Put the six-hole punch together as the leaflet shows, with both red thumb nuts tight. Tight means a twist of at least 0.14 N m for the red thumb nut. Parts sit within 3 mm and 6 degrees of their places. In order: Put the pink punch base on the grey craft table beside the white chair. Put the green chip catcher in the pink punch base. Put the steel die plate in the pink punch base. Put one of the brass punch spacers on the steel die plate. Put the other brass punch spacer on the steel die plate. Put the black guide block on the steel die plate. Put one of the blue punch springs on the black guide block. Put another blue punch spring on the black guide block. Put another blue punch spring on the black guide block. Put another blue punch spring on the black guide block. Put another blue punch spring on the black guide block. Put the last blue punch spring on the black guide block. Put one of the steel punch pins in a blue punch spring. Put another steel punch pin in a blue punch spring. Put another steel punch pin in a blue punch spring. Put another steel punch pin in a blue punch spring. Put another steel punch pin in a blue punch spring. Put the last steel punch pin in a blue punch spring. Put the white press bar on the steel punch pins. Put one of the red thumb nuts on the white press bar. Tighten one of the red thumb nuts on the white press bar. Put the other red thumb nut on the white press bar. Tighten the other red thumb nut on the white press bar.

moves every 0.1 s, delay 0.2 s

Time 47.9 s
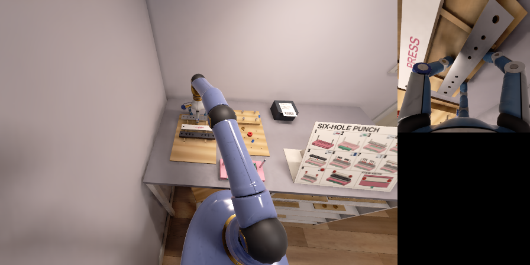C552 R501669415500600500508500600069t500471648i542524647m457525647e520592337 E505552

Rt500515496m501498500
Rt500517494i499496499m501495499
Rt500518492i499492499m501491499
Rt500518491i498488499m502488499
R500498500t500519490i497487499m504487499
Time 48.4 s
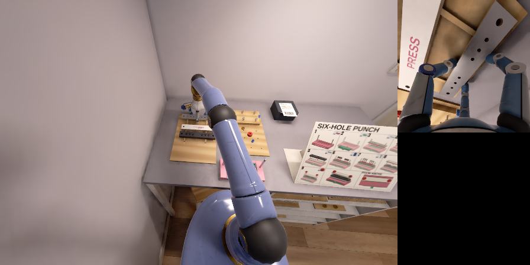C552 R501669415500600500508500600067t500478647i543529646m457529646e520592337 E505552

R500492500
R500484500
R500480500
R500481500
R500488500
hold
